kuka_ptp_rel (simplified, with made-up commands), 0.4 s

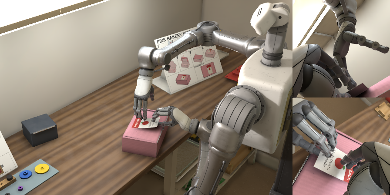R joints 76 42 -73 111 93 -66 -15, 542 -20 127, -4 -25 -97, -14 96 -24, 104, tips 9 -10 133, 25 113 135, 7 112 135, -11 113 131. L joints 8 11 -67 108 -86 -84 82, 469 21 113, 85 20 -48, -46 -14 -88, 18, tips 15 -32 135, 25 -67 135, 7 -66 135, -11 -67 132. Torso joints 772. Base. Camera -210 1238 1063, 44 -73 -52, -85 -53 2

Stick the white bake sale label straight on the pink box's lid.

R: PTP_REL {A1 -1.68, A2 -0.73, A3 -1.10, A4 -0.50, A5 -2.08, A6 1.08, A7 -0.31}
L: GRIP(18.8)
L: SET_thumb({thumb_x -0.1, thumb_y 1.0, thumb_z 0.0})
